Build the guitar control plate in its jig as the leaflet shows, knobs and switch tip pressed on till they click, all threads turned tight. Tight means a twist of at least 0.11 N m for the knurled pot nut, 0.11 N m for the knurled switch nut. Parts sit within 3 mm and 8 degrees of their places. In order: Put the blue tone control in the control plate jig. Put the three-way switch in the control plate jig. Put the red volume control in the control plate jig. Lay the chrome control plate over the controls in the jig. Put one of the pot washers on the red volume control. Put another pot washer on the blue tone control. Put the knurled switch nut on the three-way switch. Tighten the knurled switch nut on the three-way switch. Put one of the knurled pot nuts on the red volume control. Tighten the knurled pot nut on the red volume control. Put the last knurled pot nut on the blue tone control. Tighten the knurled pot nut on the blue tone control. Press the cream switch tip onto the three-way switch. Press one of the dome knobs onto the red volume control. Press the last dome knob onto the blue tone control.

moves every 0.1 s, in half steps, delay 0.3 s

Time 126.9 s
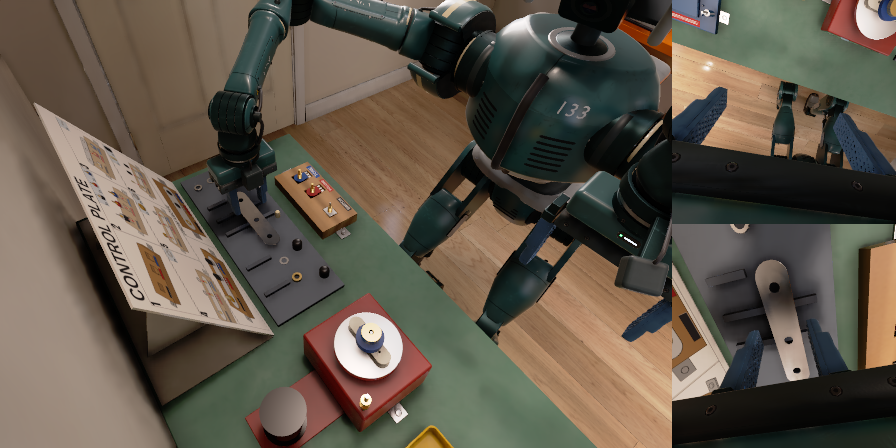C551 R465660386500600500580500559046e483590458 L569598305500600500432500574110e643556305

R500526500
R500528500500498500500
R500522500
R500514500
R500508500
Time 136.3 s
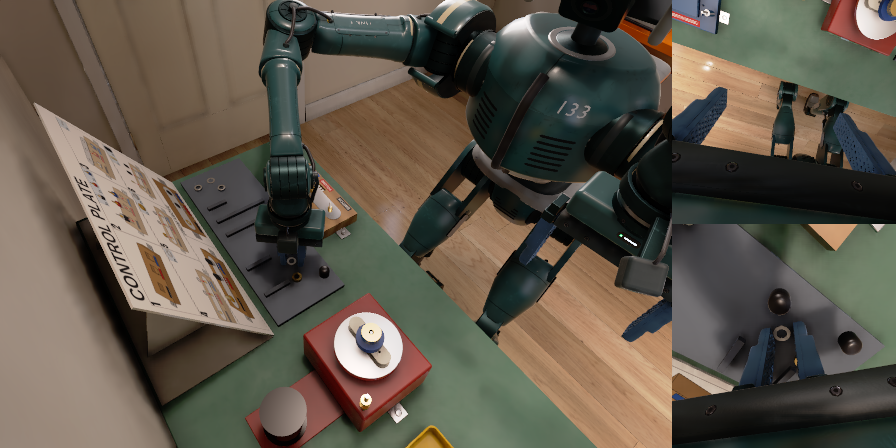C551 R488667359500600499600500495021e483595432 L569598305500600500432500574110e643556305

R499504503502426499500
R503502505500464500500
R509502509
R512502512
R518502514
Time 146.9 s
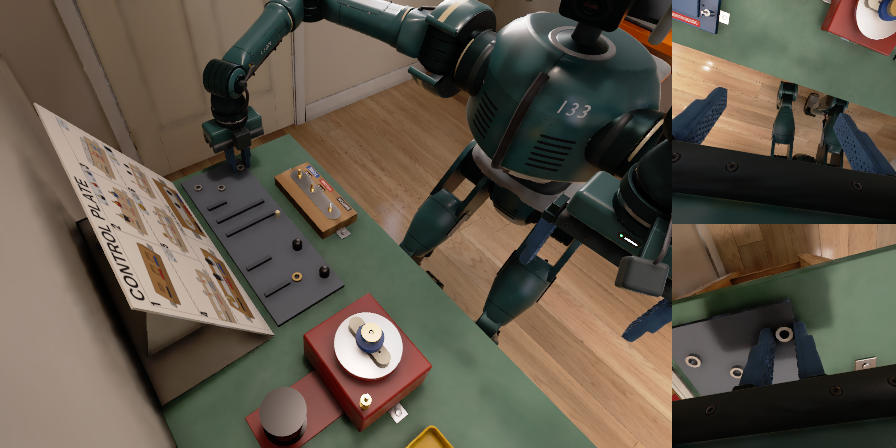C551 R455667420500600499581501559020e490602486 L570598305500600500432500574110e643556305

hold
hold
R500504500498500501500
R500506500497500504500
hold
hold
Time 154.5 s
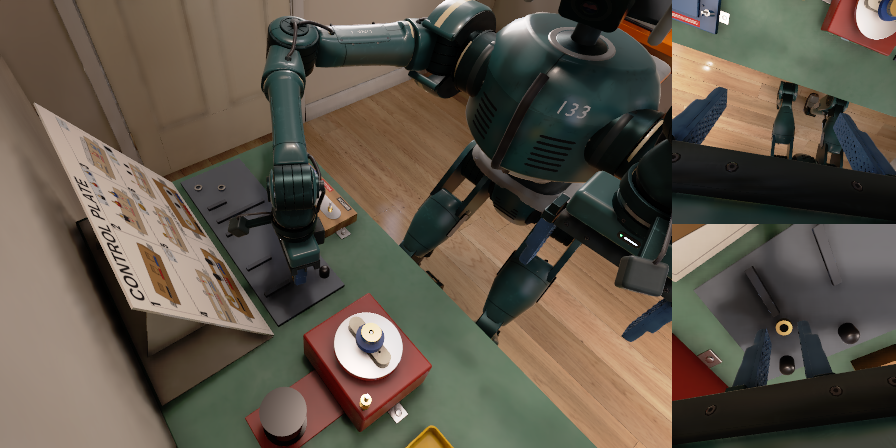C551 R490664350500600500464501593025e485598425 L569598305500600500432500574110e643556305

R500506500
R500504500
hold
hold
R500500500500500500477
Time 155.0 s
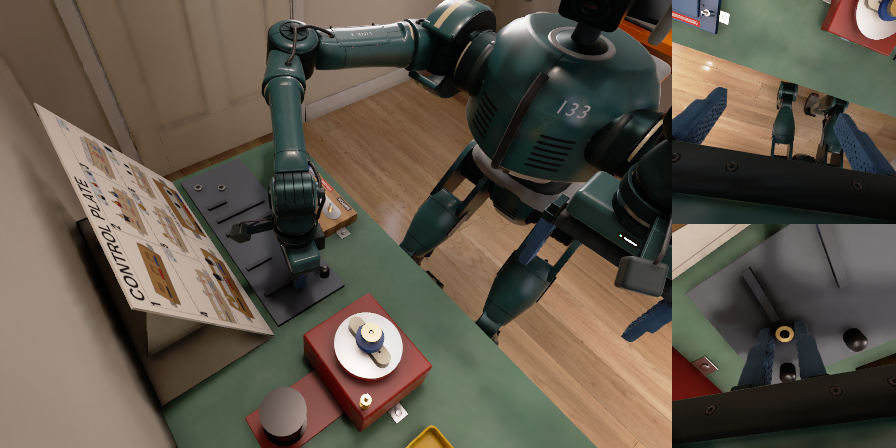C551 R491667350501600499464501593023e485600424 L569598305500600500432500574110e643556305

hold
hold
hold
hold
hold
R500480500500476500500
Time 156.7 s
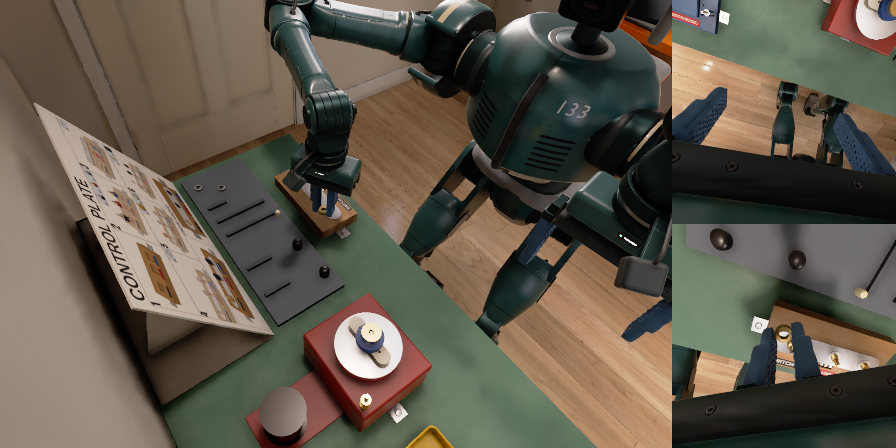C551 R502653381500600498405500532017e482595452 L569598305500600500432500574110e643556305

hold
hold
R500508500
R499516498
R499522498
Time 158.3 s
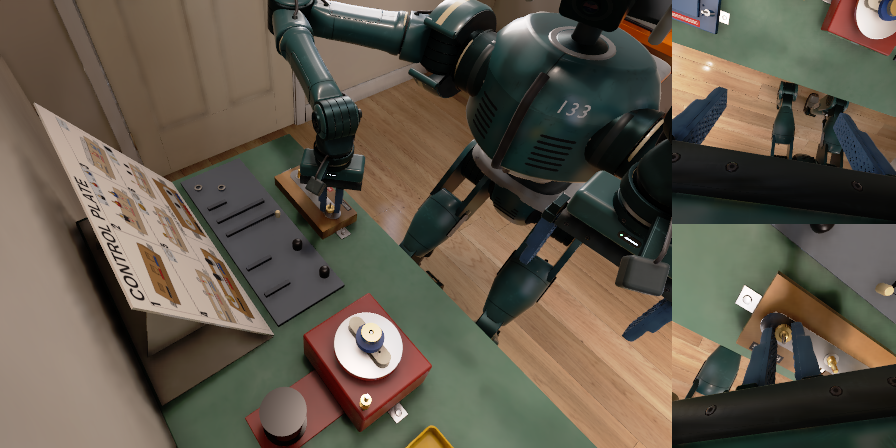C551 R505661387500600499401500512017e482599459 L570598305500600500432500574110e643556305

R500502500500614500500
R500504500500612500500
R500502500500612500500e500496500
R500502500500614500500
R500502500500614500500
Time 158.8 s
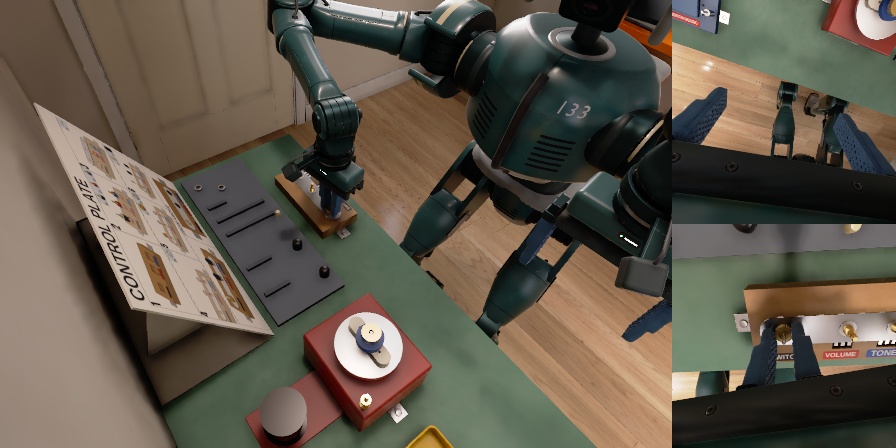C551 R505661387500600500435501576017e482598458 L569598305500600500432500574110e643556305

R500502500498612501500e501494502
R500502500498612501500
R500502500500614500500
R500502500500612500500
R500502500500612500500e499496503
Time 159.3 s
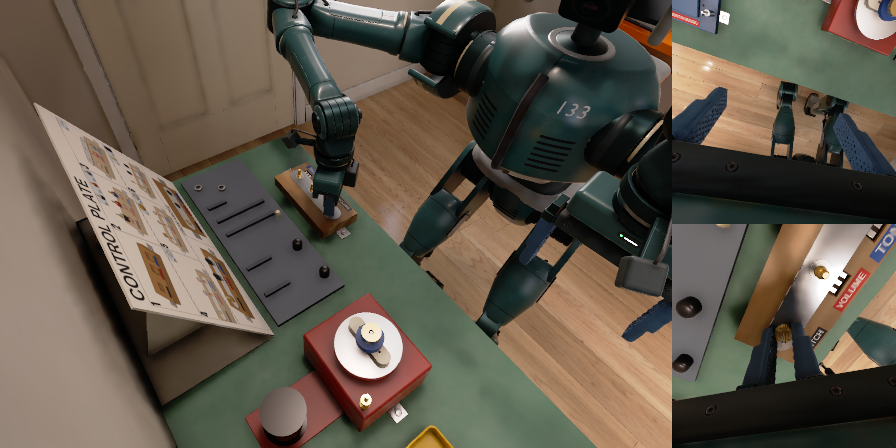C551 R505661387500600499532500595017e482597458 L569598305500600500432500574110e643556305

R500502500500612500500
R500502500500614500500
R500502500500612500500e500496500
R500502500500612500500
R500502500500612500500
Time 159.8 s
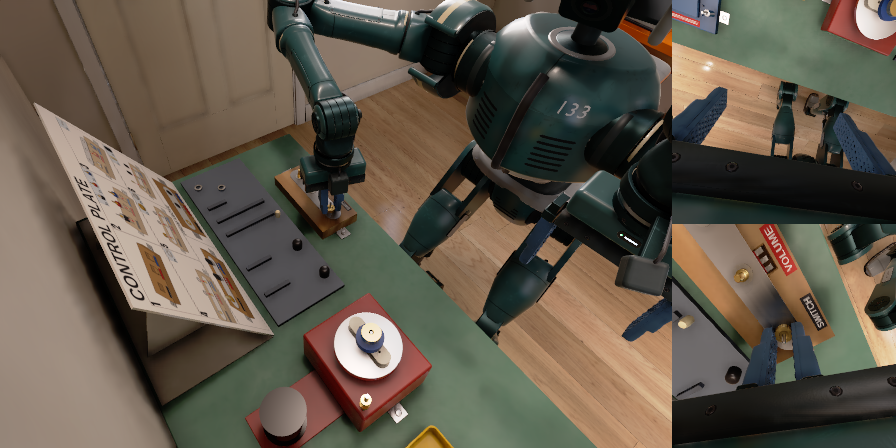C551 R505661387501600499598500520017e482597458 L569598305500600500432500574110e643556305

R500502500500612500500e501498497
R500502500500612500500
R500502500500614500500
R500502500500614500500e501494497
R500502500500612500500
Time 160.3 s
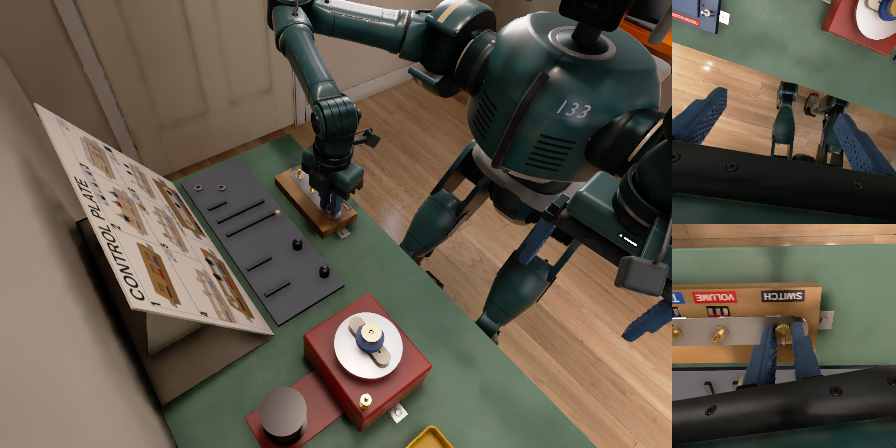C551 R505661387501600499568499426017e482596458 L569598305500600500432500574110e643556305

R502502499500612500500
R502502499500612500500
R502502499500604500500e501494497
R500502500500566500500
hold
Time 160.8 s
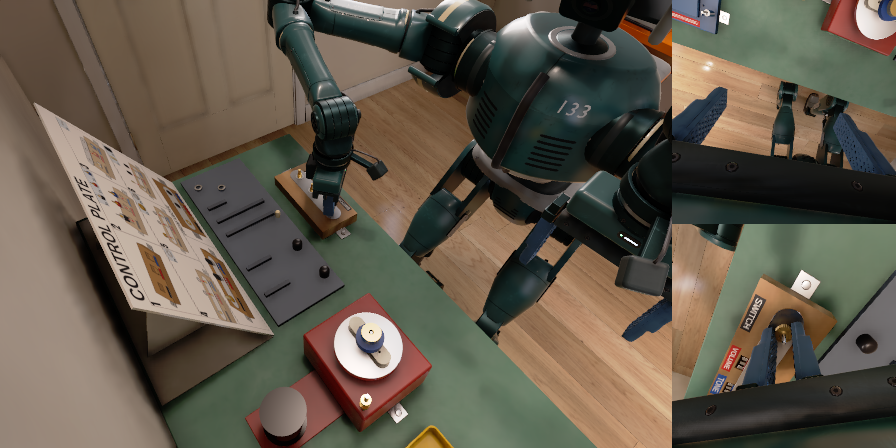C551 R505661387501600499470500405017e482595458 L569598305500600500432500574110e643556305

hold
hold
R502502499500500500510
R502502499500500500506
hold
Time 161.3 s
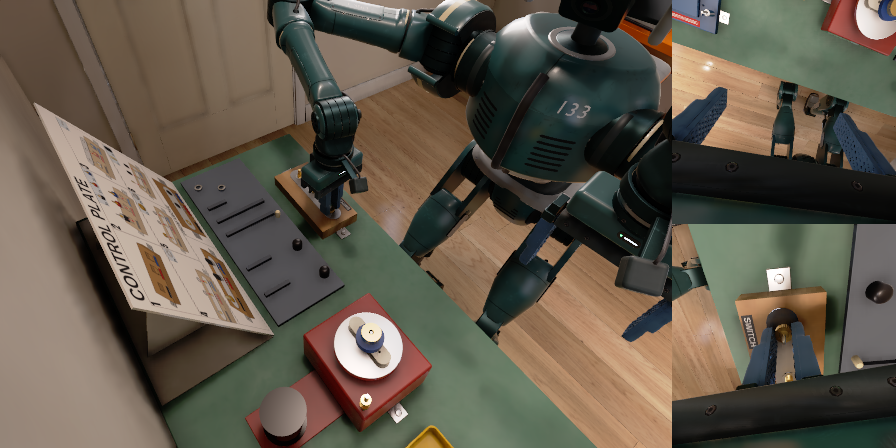C551 R505661387501600499428500431017e482595458 L569598305500600500432500574110e643556305

hold
R498500501500476500500
R498500501500434500500
R500500500500404500500
R500500500500394500500e501498497
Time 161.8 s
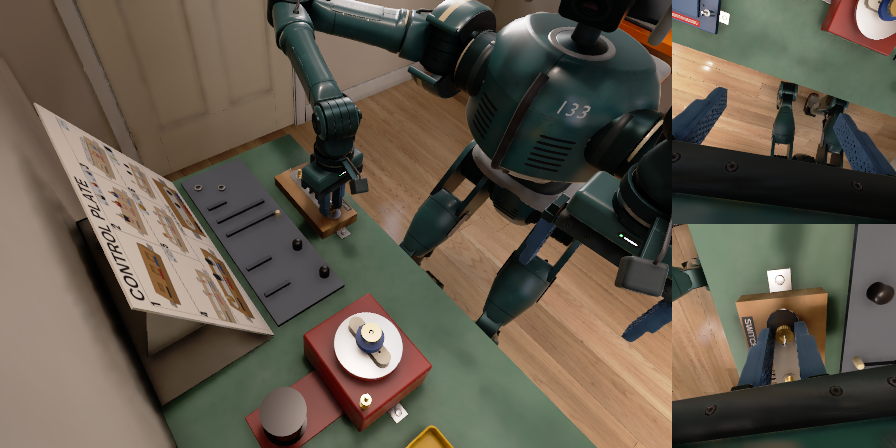C551 R505662387501600499429500430023e482595458 L569598305500600500432500574110e643556305

R499500498500394500500
R499500498500394500500
R500502500500394500500
R500500500500394500500
R500500500500394500500e500500500
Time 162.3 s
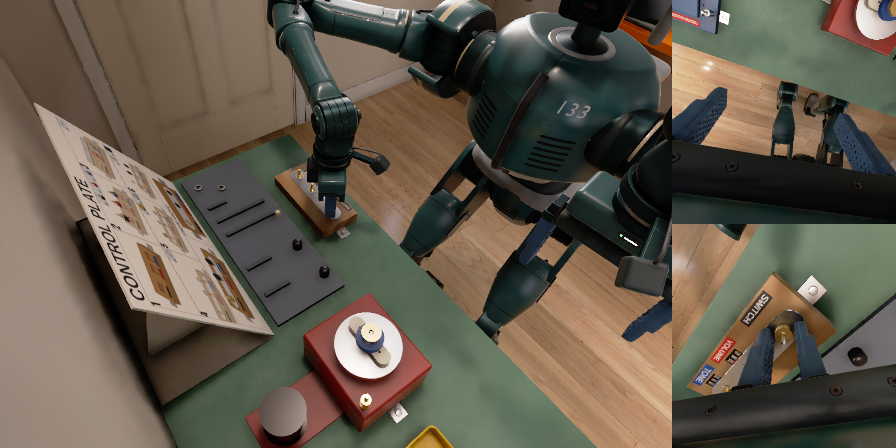C551 R505662387501600499510499400023e482595458 L569598305500600500432500574110e643556305

R500500500500394500500
R500500500500394500500
R501500502500394500500
R501500502500394500500e501496502
R500500500500394500500
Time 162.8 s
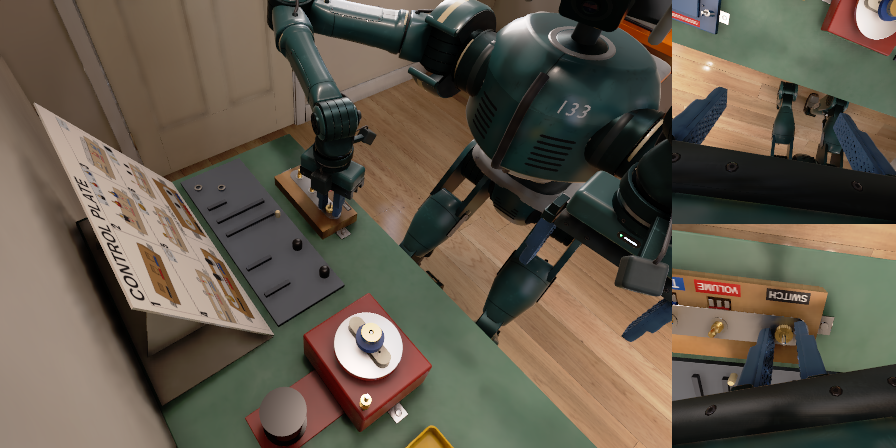C551 R505662387501600499588499453023e482596458 L569598305500600500432500574110e643556305

R499500498500394500500
R500500500500394500500
R500500500500394500500
R500500500500394500500e501498497
R500500500500394500500
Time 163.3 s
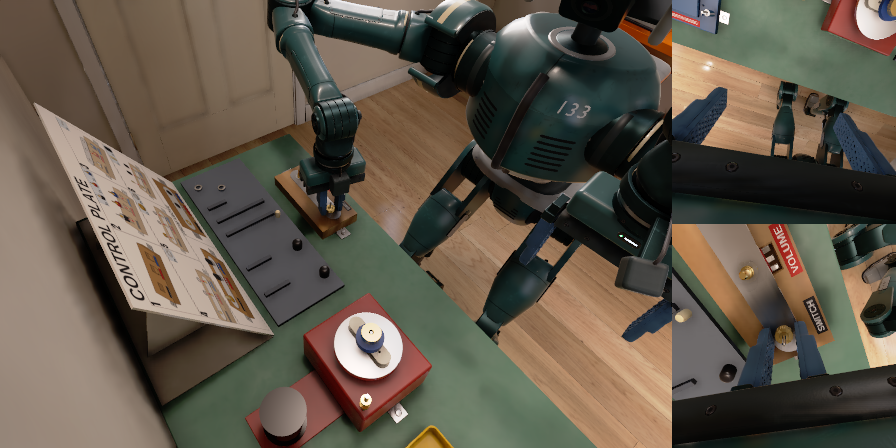C551 R505662387501600499588500547023e482597458 L569598305500600500432500574110e643556305

R500500500500394500500
R500500500502394499500
R500500500503394501500e498500501
R500500500500394500500
R500500500500394500500
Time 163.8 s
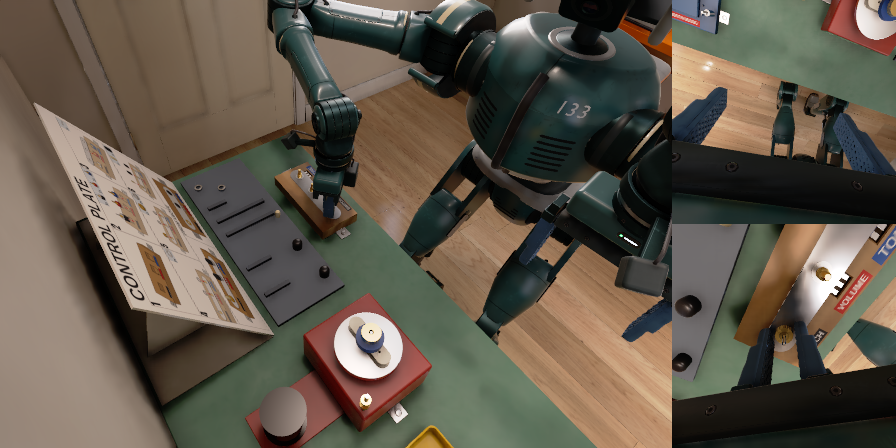C551 R505662387501600499510501599023e482598458 L569598305500600500432500574110e643556305

R500500500500418500500
R500500500500458500500
hold
hold
R500500500500502500477
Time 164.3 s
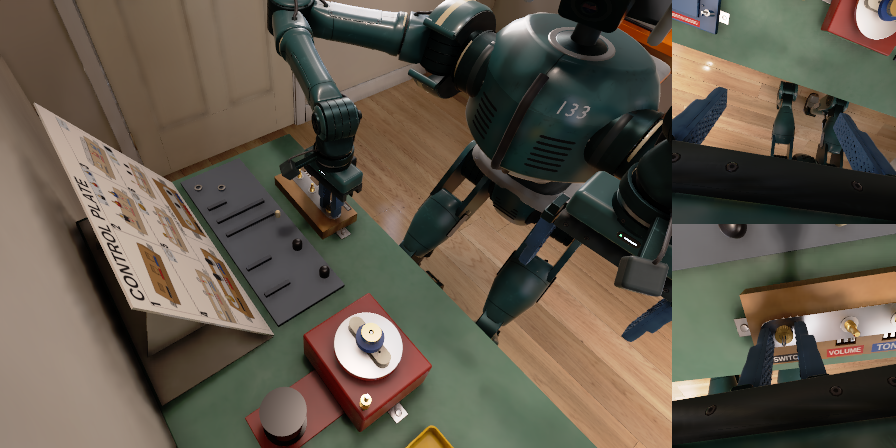C551 R505662387500600499432501573023e482599458 L569598305500600500432500574110e643556305

hold
hold
hold
R500500500500524500500e501492497
R500500500500564500500
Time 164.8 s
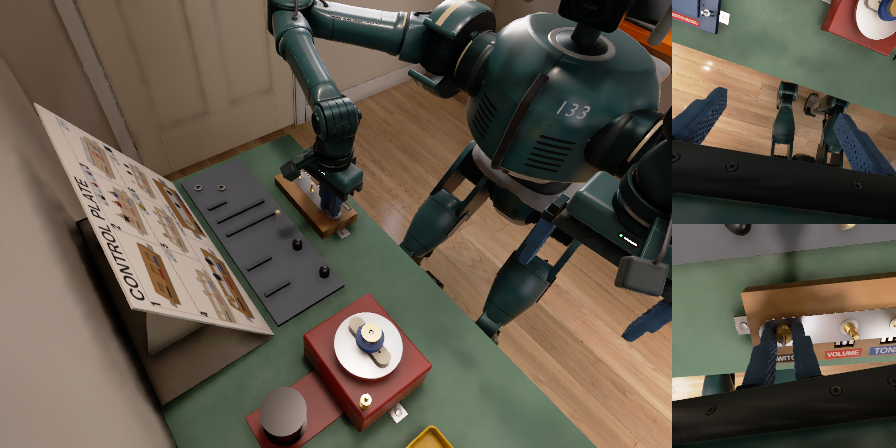C551 R505662387500600499431501572017e482599458 L569598305500600500432500574110e643556305

R500500500500594500500
R500500500500604500500
R500500500500606500500e501494497
R500500500498606501500
R500500500498608501500
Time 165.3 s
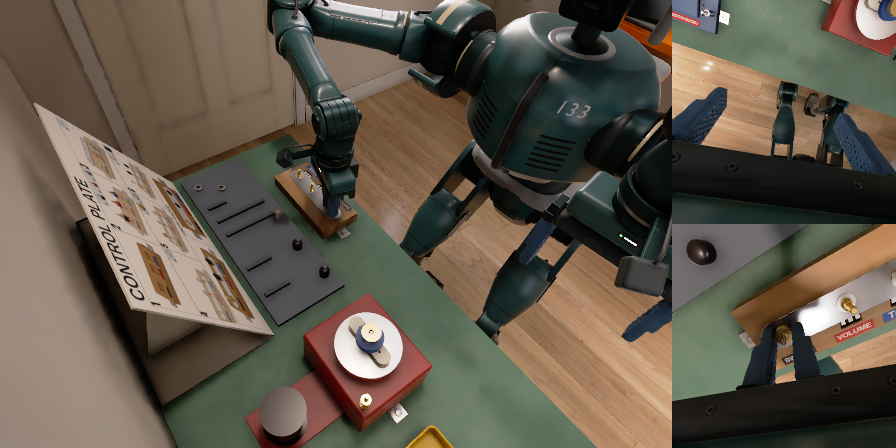C551 R505662387501600500474500597017e482598458 L569598305500600500432500574110e643556305

R500500500500606500500
R500500500500606500500e501494497
R500500500500606500500
R500500500498606501500
R500500500498606501500
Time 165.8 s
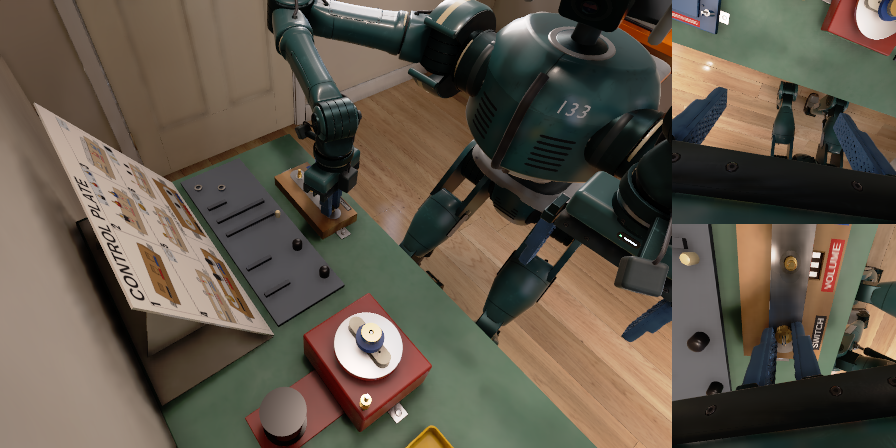C551 R505662387501600500566500575017e482598458 L569598305500600500432500574110e643556305

R500500500500606500500e501494497
R500500500500608500500
R500500500500606500500
R500500500500606500500
R500500500500606500500e501492497
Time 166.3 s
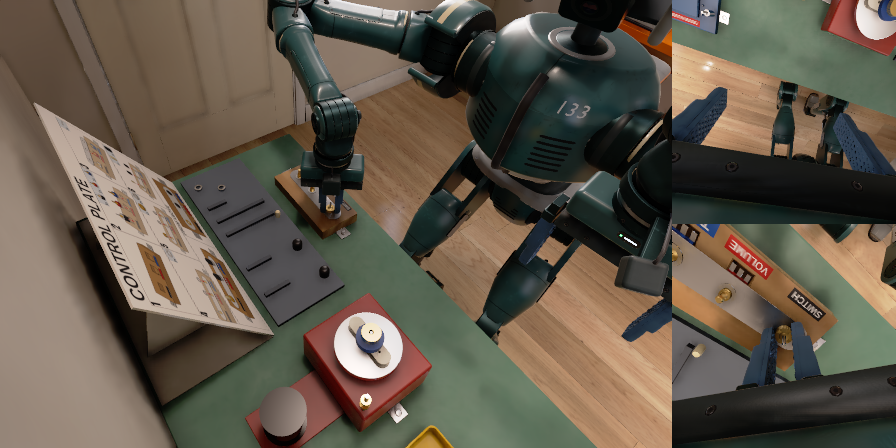C551 R505662387501600499599499487017e482597458 L569598305500600500432500574110e643556305

R500500500500606500500
R500500500500606500500
R500500500500606500500
R500500500500606500500e502494495
R500500500500606500500
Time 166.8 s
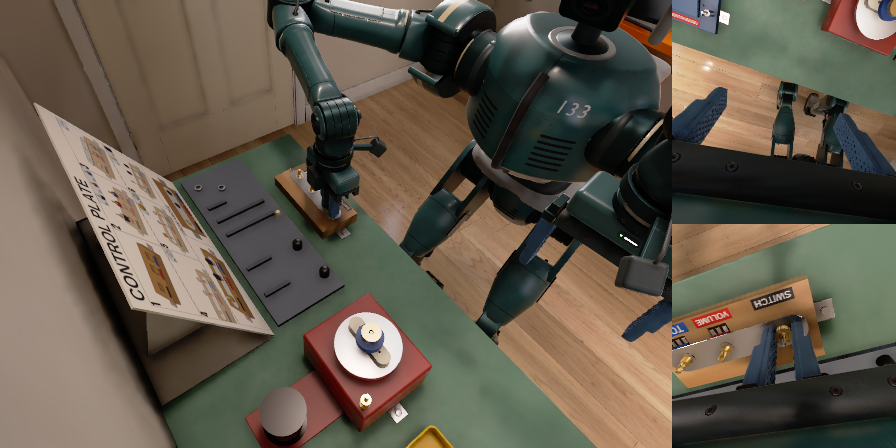C551 R505662387501600499544499410017e482596458 L569598305500600500432500574110e643556305

R500500500500606500500
R500500500500606500500
R500500500500582500500
R500500500500542500500
hold
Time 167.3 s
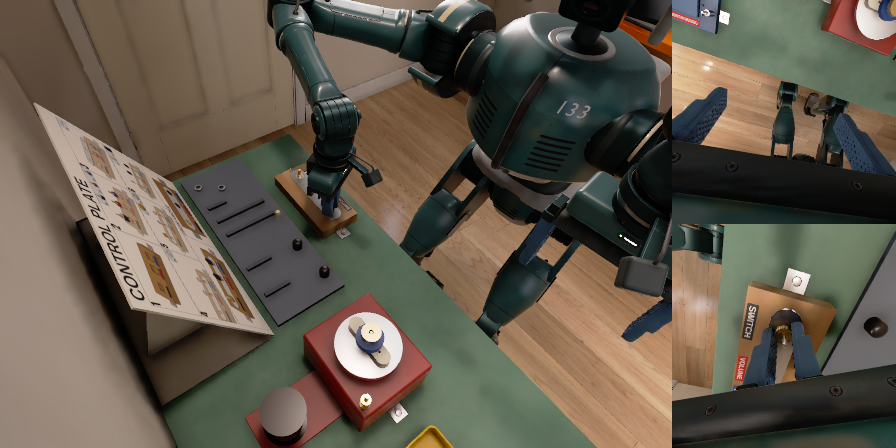C551 R505662387501600499450500413017e482595458 L569598305500600500432500574110e643556305

hold
R500500500500500500510
R500500500500500500506
hold
hold
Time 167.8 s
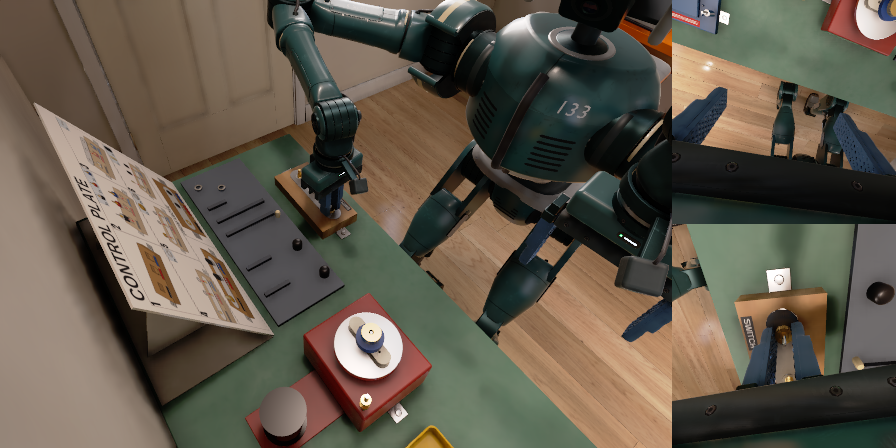C551 R505662387501600499428500431017e482596458 L569598305500600500432500574110e643556305

R500500500500492500500
R500500500500456500500e502494495
R500500500500418500500
R500500500500398500500
R500500500500394500500
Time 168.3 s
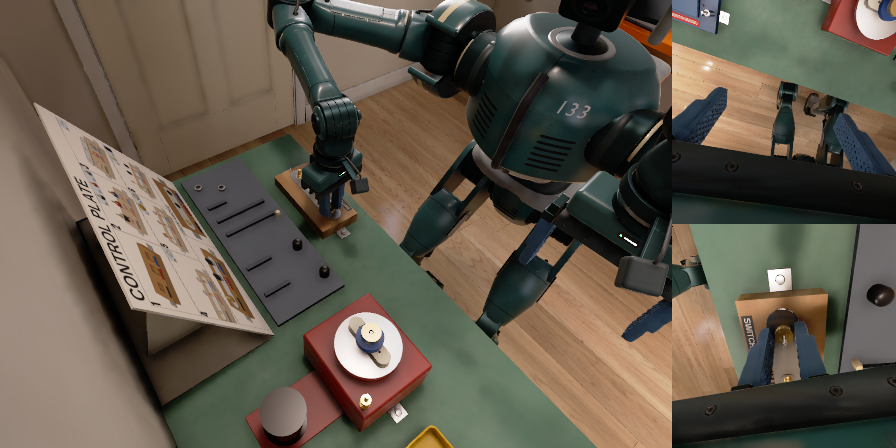C551 R505662387501600499432500427023e482596458 L569598305500600500432500574110e643556305

R500500500501394502500e500500496
R500500500501392502500
R500500500500392500500
R500500500502394499500
R500500500502396499500e499498503
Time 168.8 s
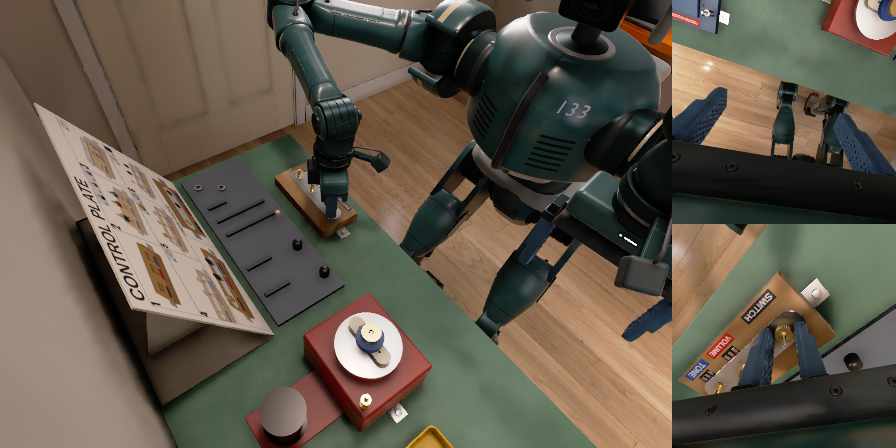C551 R505662387500600500519500402023e482596458 L569598305500600500432500574110e643556305

R500500500500394500500
R500500500500394500500
R500500500500394500500
R500500500500394500500e501498497
R500500500500394500500
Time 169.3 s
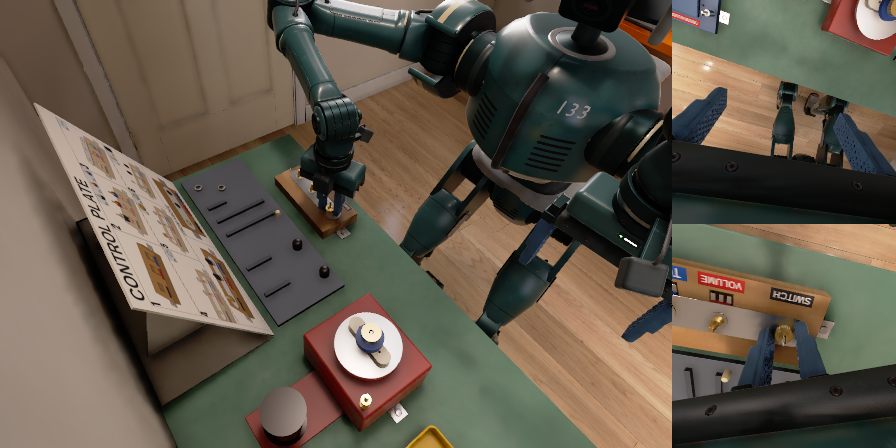C551 R505662387500600499592500461023e482596458 L569598305500600500432500574110e643556305

R500500500500394500500
R500500500502394499500
R500500500502394499500
R500500500500394500500e501496502
R500500500500394500500
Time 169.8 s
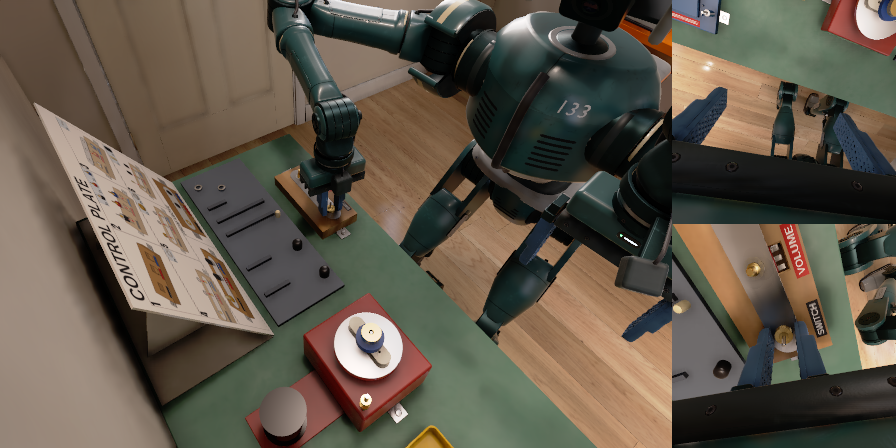C551 R505662387500600499583500555023e482597458 L569598305500600500432500574110e643556305

R500500500500394500500
R500500500500394500500
R500500500502394499500
R500500500502394499500e500498496
R500500500500400500500
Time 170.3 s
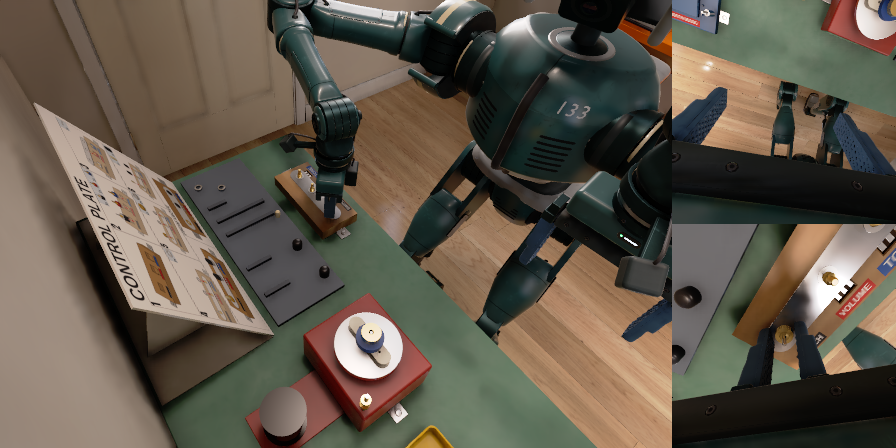C551 R505662387500600499500501600023e482598458 L569598305500600500432500574110e643556305

R500500500500438500500
R500502500500476500500
hold
R500500500500500500477
R500498500500502500500
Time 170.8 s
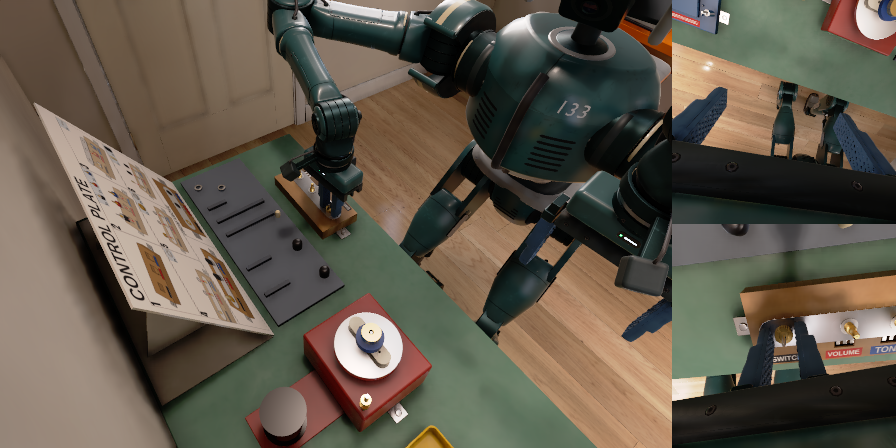C551 R505662387501600500431501572023e482598458 L569598305500600500432500574110e643556305

hold
hold
R500500500500508500500
R500500500500544500500
R500500500500582500500
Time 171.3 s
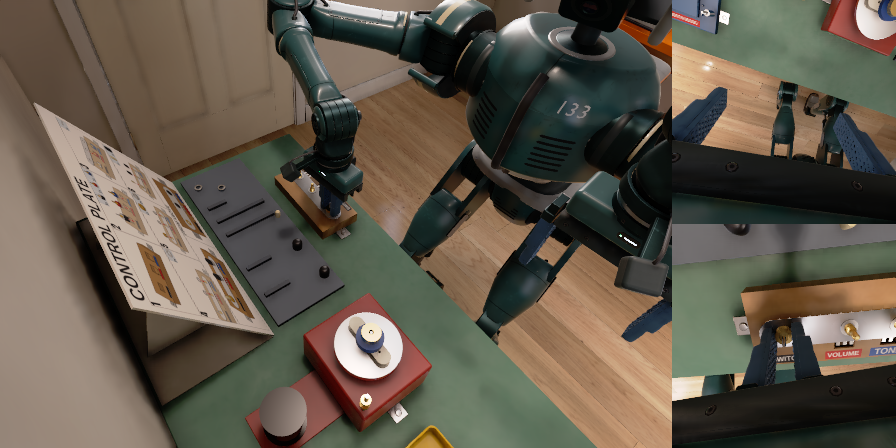C551 R505662387501600500431501572017e482598458 L569598305500600500432500574110e643556305

R500500500500602500500e501494497
R500500500498606501500
R500500500498606501500
R500500500500606500500
R500500500500606500500e501494497
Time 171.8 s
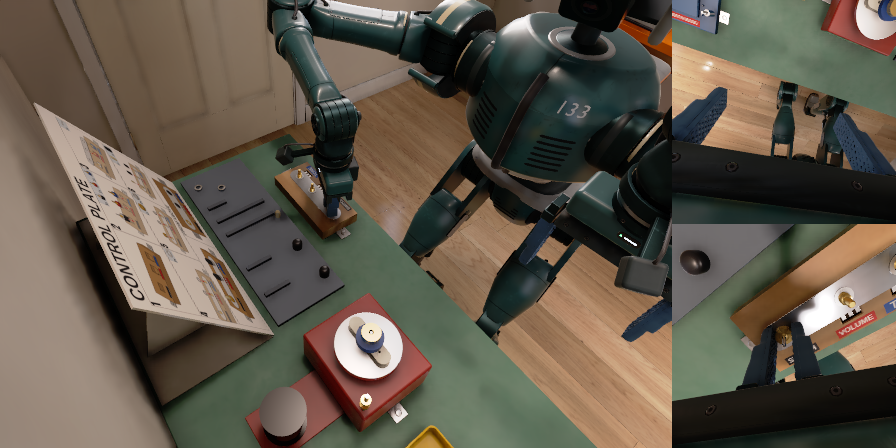C551 R505662387501600500484500599017e482598458 L569598305500600500432500574110e643556305

R500500500500606500500
R500500500500606500500
R500500500500608500500
R500500500498608501500e502492499
R500500500498606501500
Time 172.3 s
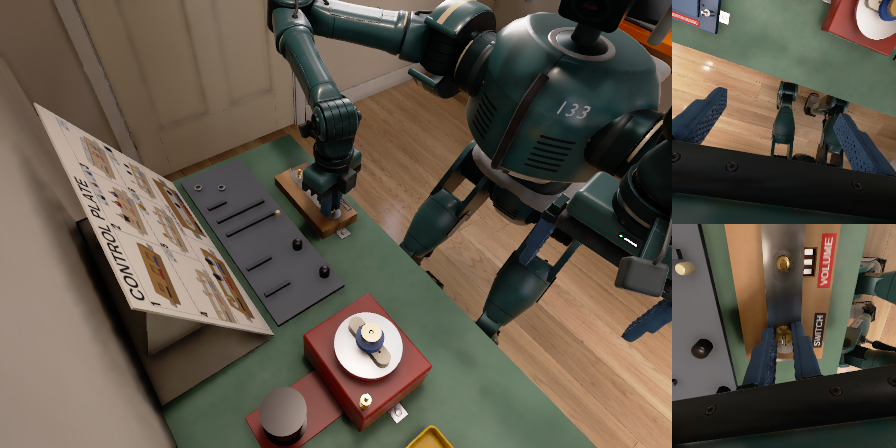C551 R505662387501600500573500569017e482597458 L569598305500600500432500574110e643556305

R500500500500606500500
R500500500500606500500
R500500500500606500500
R500500500500606500500e501492497
R500500500500608500500
